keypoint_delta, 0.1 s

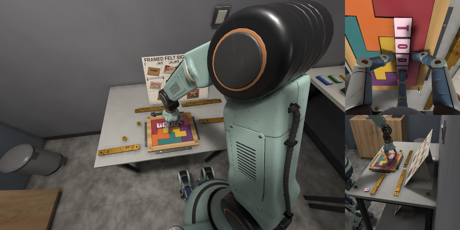R -9 612 328, 1 100 1, 36 -1 93, 47, tips 0 -32 146, 28 16 147, -27 15 145. Base. Camera 657, 0 85 53, 100 0 0

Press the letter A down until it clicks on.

R500496499496500496499500504t500500500i500500500m500501503 B500500500
